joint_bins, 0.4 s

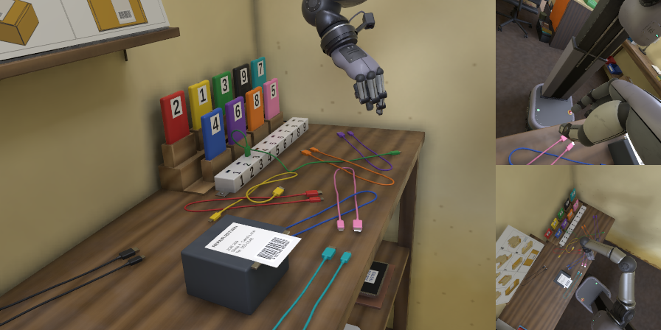R joints 123 48 29 81 -40 -97 -130, 403 -308 196, -15 -18 -97, -81 58 1, 11, tips 13 23 105, 13 56 105, 5 37 62, -8 34 55. Torso joints 826. Base. Camera 74 424 419, 60 -70 -38, -78 -63 -8

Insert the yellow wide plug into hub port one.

118 133 143 139 153 172 167 33 128 128 128 128 128 128 128 128 128 128 128 128 129 128 128 128
